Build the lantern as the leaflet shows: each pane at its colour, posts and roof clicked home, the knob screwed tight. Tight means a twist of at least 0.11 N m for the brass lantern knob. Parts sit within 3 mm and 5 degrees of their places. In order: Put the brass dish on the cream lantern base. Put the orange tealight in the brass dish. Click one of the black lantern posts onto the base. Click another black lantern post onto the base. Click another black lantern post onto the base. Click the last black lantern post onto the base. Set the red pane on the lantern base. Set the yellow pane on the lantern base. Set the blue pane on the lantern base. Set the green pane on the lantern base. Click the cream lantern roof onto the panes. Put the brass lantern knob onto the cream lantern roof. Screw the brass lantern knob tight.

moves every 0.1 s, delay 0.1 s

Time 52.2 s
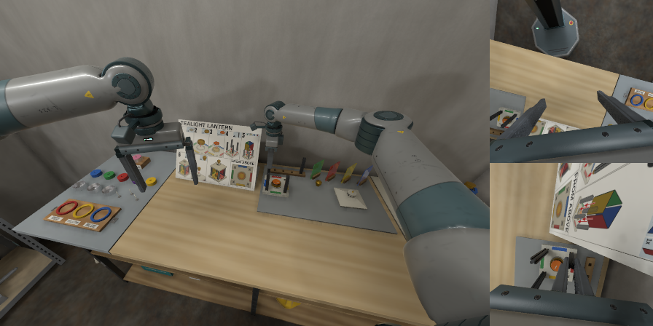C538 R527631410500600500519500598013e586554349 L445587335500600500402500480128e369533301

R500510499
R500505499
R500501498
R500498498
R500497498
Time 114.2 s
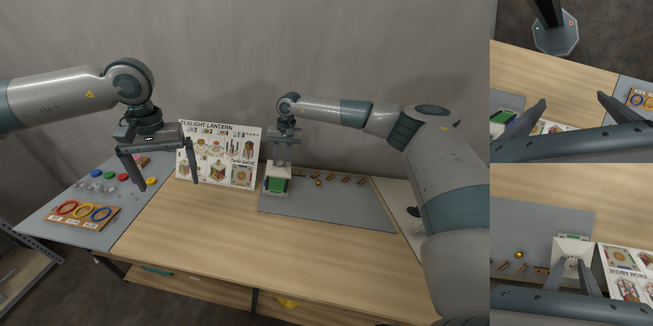C538 R535618397500600502402500520032e602548343 L445587336500600500402500480128e369533302

hold
hold
hold
hold
hold
R499497499500500500518
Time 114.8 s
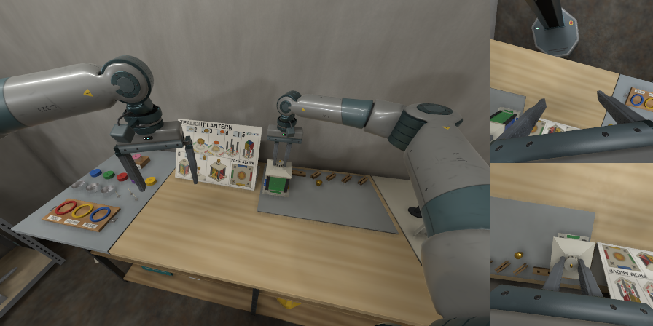C538 R535618396500600501402500520032e602547341 L445587335500600500402500480128e369533300

hold
hold
hold
R500499498
R500494498
R500488498
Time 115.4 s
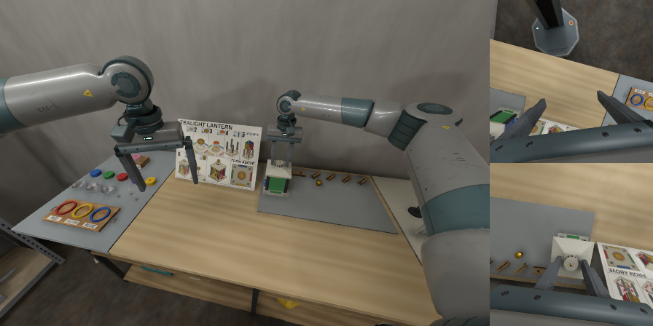C538 R535618396500600501402500520050e602547341 L445587335500600500402500480128e369533300

R502476499
R506469499
R517471500
R530481500
R546498500
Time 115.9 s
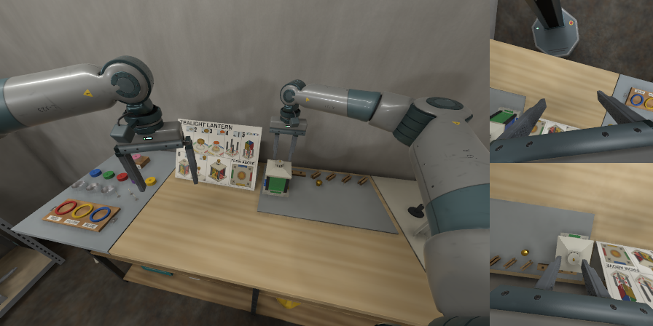C538 R538609396500600501402500520050e603543341 L445587335500600500402500480128e369533300

R556512501499501500500
R560526501e532513482
R560536501
R558541500
R558543500500501499500
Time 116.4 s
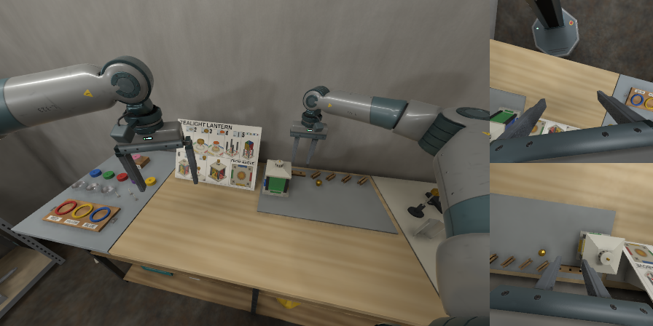C538 R560616397499600500402499521050e615547333 L445587335500600500402500480128e369533300

R557543501
R556543501
R550539500500501500500
R542535500
R528527499
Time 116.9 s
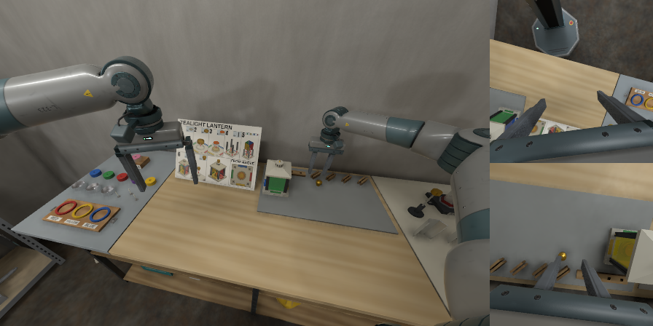C538 R582634398500600500402500522050e626555326 L445587335500600500402500480128e369533300

R516521499
hold
hold
R500501499
hold
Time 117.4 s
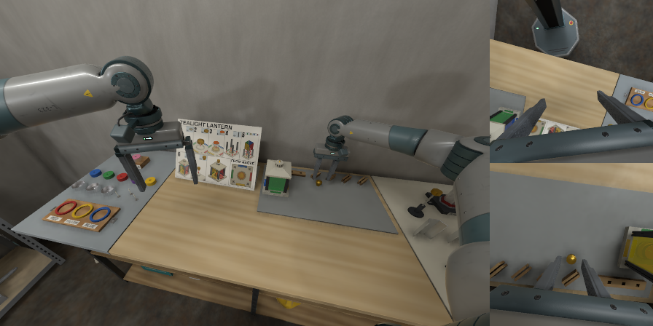C538 R587641398500600500402500522050e628559324 L445587335500600500402500480128e369533300

hold
hold
R499502500
R499506500
R499514500
R499519500
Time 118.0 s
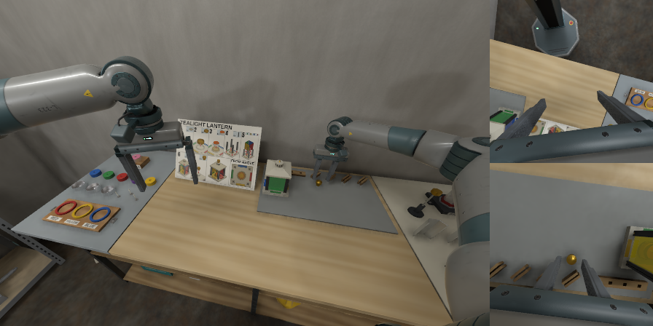C538 R588643398500600500402500522050e628560324 L445587335500600500402500480128e369533300

R499520500
R499516499
R499509499
hold
hold
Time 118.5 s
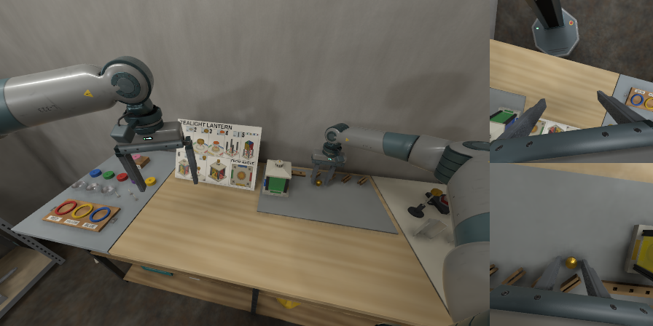C538 R587649398500600500402500522050e627562324 L445587335500600500402500480128e369533300

R500499499500500499460
R500498499500500499460
R499498499500500500461
hold
hold
R500493498e498495502
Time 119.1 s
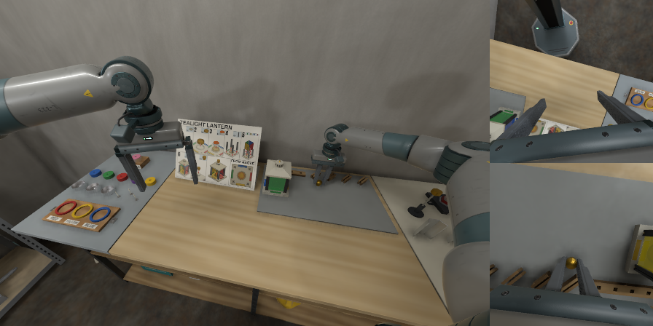C538 R587649398500600500402500522026e627562325 L445587335500600500402500480128e369533300

R499486498
R495476499
R489467498500498500500
R478460498500494500500
R466456497500490499500
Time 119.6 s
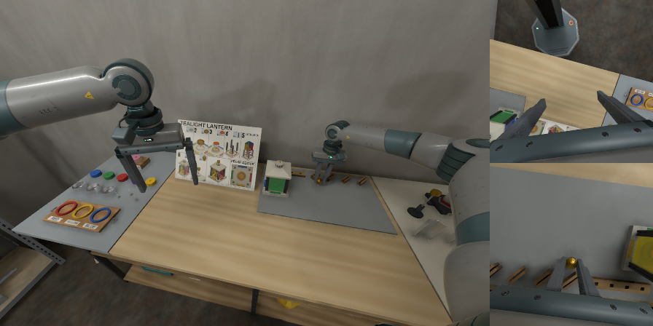C538 R586644398500600500402500522026e627560324 L445588335500600500402500480128e369533300

R455454497500486499500
R447452497500484500500
R443450497500483500500
R442450496500483500500e470477521
R442449495500483500500e467476522
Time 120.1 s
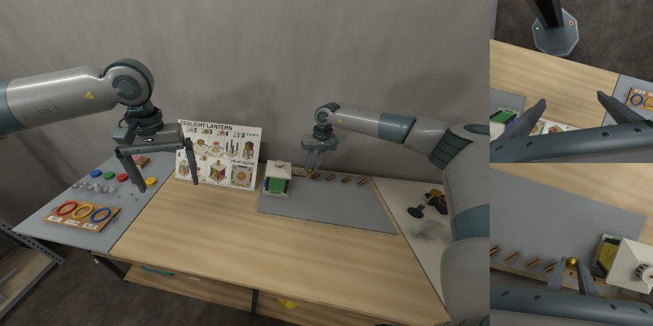C538 R567625398500600500400500502026e619551331 L445588335500600500402500480128e369533300

R441450495500483500500e464476522
R441455496500483500500e461477522
R442463496500484500500
R449474496500486500500
R459484497500489500500
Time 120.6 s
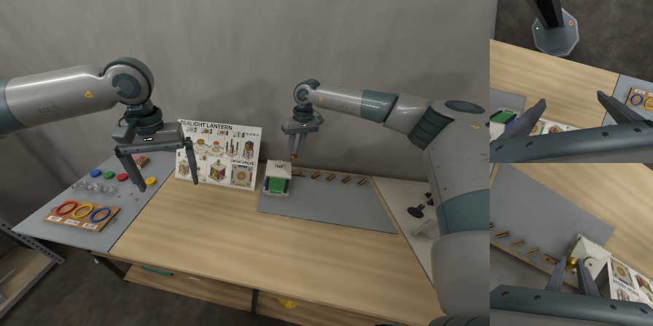C538 R547608397500600500402500480026e608543338 L445587335500600500402500480128e369533300

R472497497500493501500
R484505498
R493506498
hold
hold
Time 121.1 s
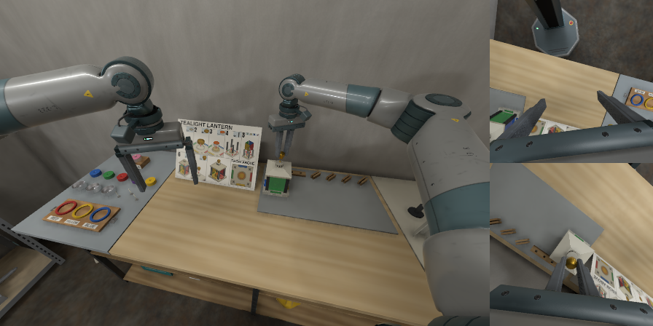C538 R535606396500600500404500471026e601542341 L445587335500600500402500480128e369533300

hold
R499503498
R499506498500500499500
R500509498
R500508499
R500508499
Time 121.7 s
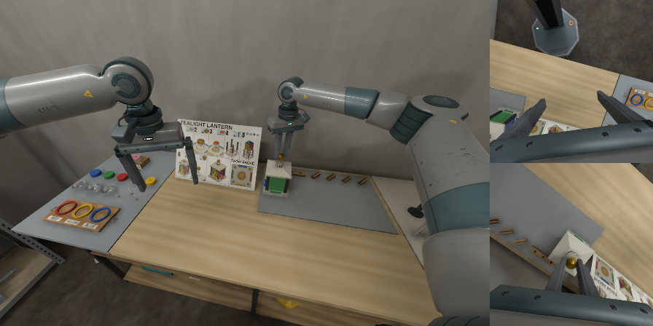C538 R535608396500600500404500471026e601543341 L445587335500600500402500480128e369533300

R500507499
R500506499
R500504499500503500500
R499502499500522500500
R499502499500544500500
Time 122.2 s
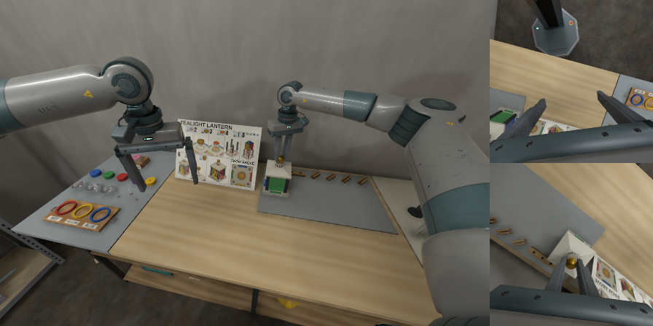C538 R535611396500600500404500471026e601544342 L445587335500600500402500480128e369533300

R499502499500562500500e497498501
R499502499500570500500
R499502499500572500500
R499502499501573500500
R499502499501574500500e497497501
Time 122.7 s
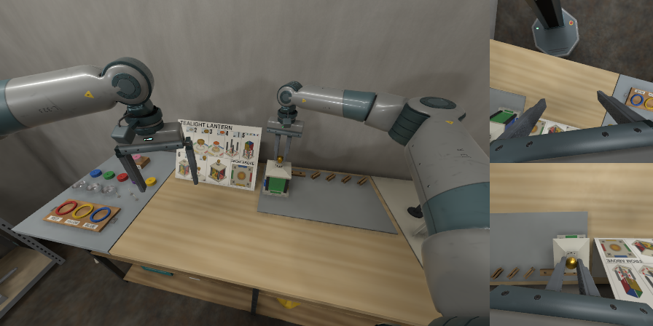C538 R535611396500600500410500544026e601544342 L445587335500600500402500480128e369533301

R499502499501574500500
R499502498501574500500
R499502499501574500500
R499502499501574500500e496495501
R499502499501574500500
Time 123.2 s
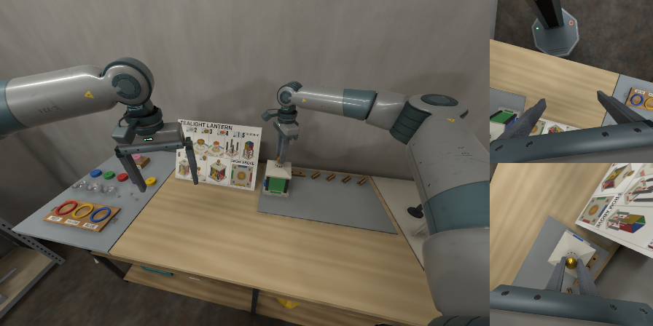C538 R535611396500600500490500599026e601542342 L445587335500600500402500480128e369533301

R499502499501573500500
R499502499501573500500
R499502499501574500500
R499502498501574500500e498495500
R499502498501574500500
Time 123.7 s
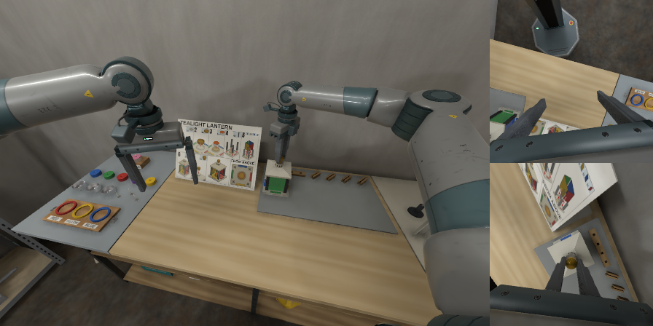C538 R535611396500600499579500562026e600540341 L445587335500600500402500480128e369533301

R499502498501574500500
R499502498501574500500
R499502498500574500500
R499502498500574500500e495494501
R499502498500574500500
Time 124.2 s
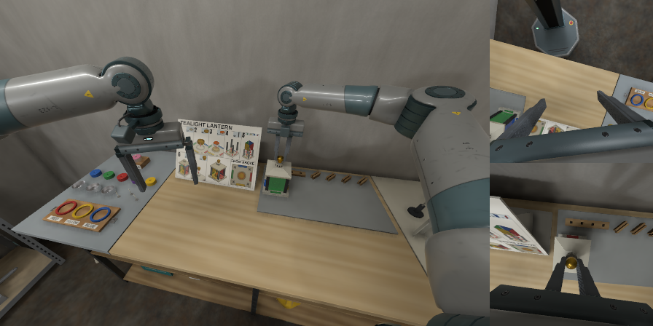C538 R535611396500600500594500466026e600538341 L445587335500600500402500480128e369533301

R499502498500574500500
R499502498500573500500
R499502498500573500500
R499502498500570500500e494492501
R499502498500552500500
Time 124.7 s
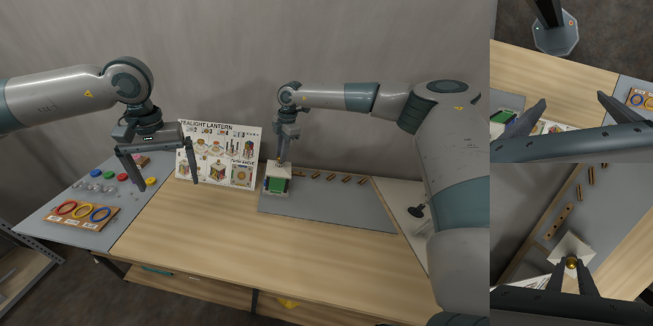C538 R535611396500600500521500402026e600535341 L445587335500600500402500480128e369533301

hold
hold
hold
hold
R499502499500501500500
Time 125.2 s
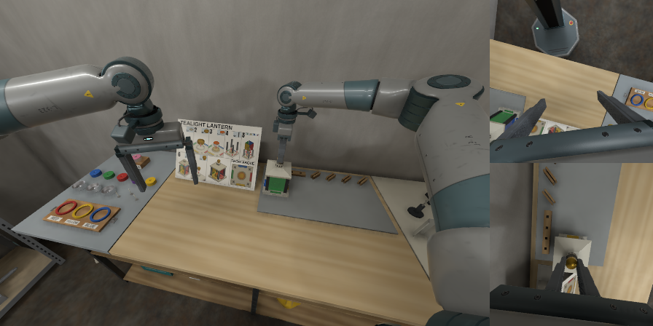C538 R535611396500600500477500403026e599532340 L445587335500600500402500480128e369533301

hold
hold
R499500499
R499499499500500500513
hold
hold
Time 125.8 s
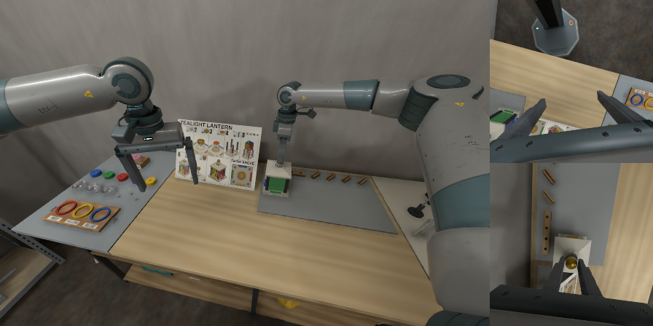C538 R535611396500600500476500403040e599532340 L445587335500600500402500480128e369533300

hold
R500498498500496500500
R500498498500478500500
R500499498500457500500
R500499499500441500500
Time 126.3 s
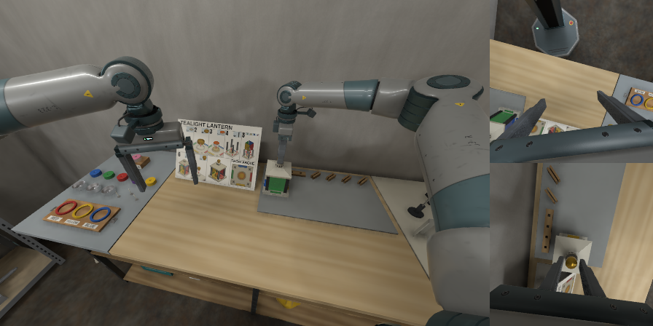C538 R535611396500600500495500400039e599533340 L445587335500600500402500480128e369533300

R500499499500433500500
R500499499500430500500
R500499499500429500500
R500499498500429500500e499507502
R500499499500429500500
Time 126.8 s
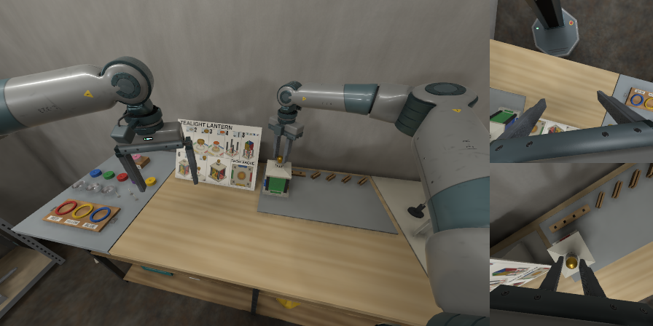C538 R535611396500600500572500430039e600536341 L445587335500600500402500480128e369533300

R500499499500429500500
R499499499500429500500
R500499499500429500500
R500499498500429500500e498505502
R500499499500429500500
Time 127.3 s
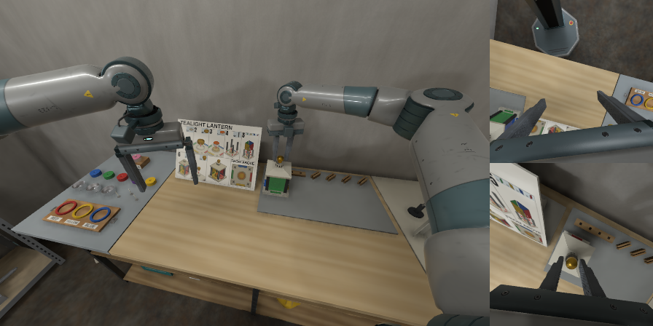C538 R535611396500600500598500521039e600539341 L445587335500600500402500480128e369533300

R499499498500429500500
R499499499500429500500
R499499499500429500500
R500499499500429500500
R500499499500429500500e497504502
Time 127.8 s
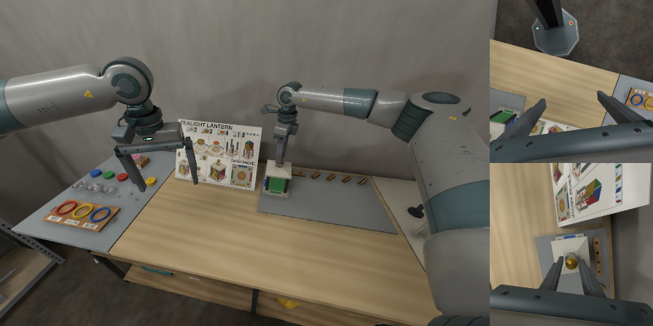C538 R535611396500600500537500593039e601541341 L445587335500600500402500480128e369533300

R500499498500429500500
R500499498500429499500
R500499498500429499500
R500499499500429499500
R500499499499429500500e497504502
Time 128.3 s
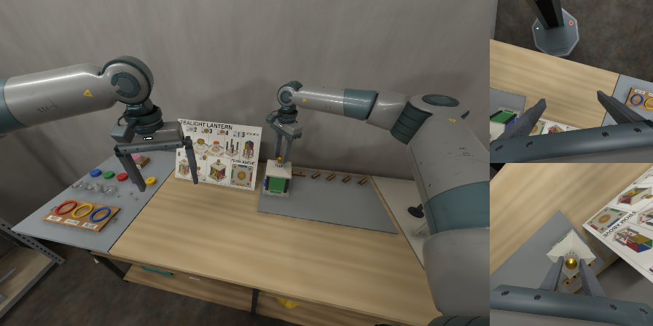C538 R535611396500600500443500582039e601542341 L445587335500600500402500480128e369533300

R500499499499433500500
R500498499500451500500
R499499498500472500500
hold
R499499499500496500461
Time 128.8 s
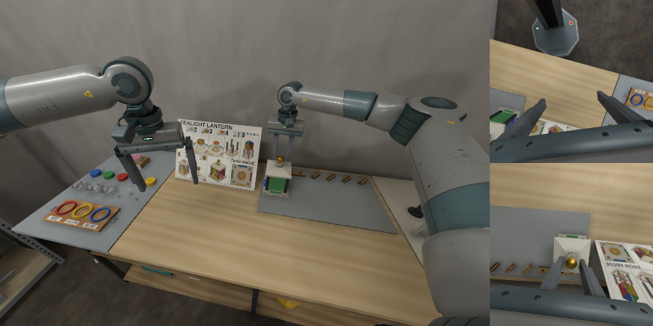C538 R535611396500600500403500524039e601544341 L445587335500600500402500480128e369533300

hold
R500499499500500500500
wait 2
R499500499
R499502499500504500500
R499502499500522500500
